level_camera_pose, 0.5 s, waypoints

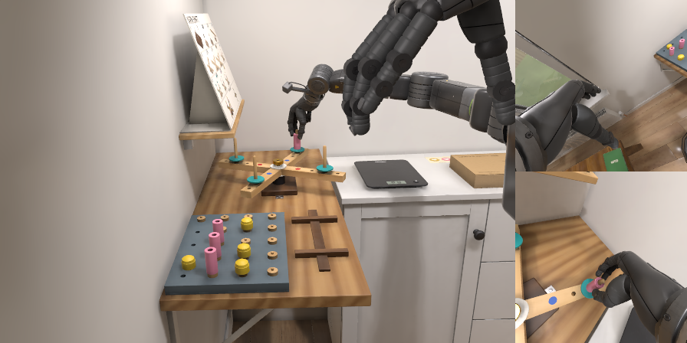R 113 386 1412, -9 100 -1, -34 -2 94, 26, tips 14 27 124, 24 68 125, 6 68 125, -10 43 56, -22 41 51. L 137 83 347, 0 100 0, 100 0 -8, 96, tips 15 12 123, 21 -106 124, 4 -106 125, -13 -107 122, -28 -104 102. Base. Camera 526, -2 34 94, 100 5 0
R528597603491600499466498594026t500500500i500500500m500500500r500500500l500500500 L534521337500600500600500492096t500500500i500500500m500500500r500500500l500500500 B500500500

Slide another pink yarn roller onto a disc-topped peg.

R528587585491600499466498594029t500498500m501501500r501497509l501498506
